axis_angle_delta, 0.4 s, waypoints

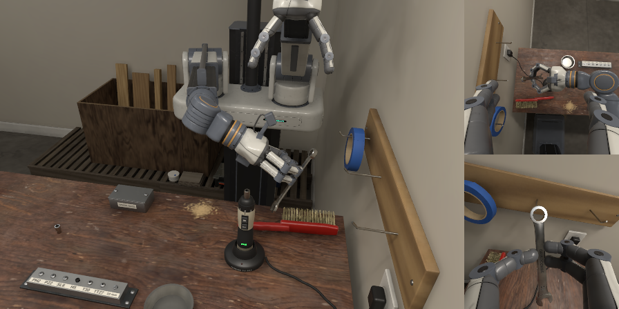R 718 212 1187, 6 89 -45, 97 5 23, 7, tips 0 -13 130, 12 11 131, -12 10 131. L 659 170 1407, 44 0 -90, 0 -100 0, 126, tips 0 75 145, 12 -74 147, -12 -74 147. Camera 1347 184 1613, -84 -16 -53, -19 98 1

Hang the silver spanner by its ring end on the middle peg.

right position: -1.6 4.1 -3.1; rotation: 0.12 0.93 -0.35 14.2; gripper: 0.0; thumb: 0.0 1.1 -0.7; index: 0.0 -0.9 -0.5; middle: 0.0 -1.1 -0.7
left position: 0.0 0.0 0.0
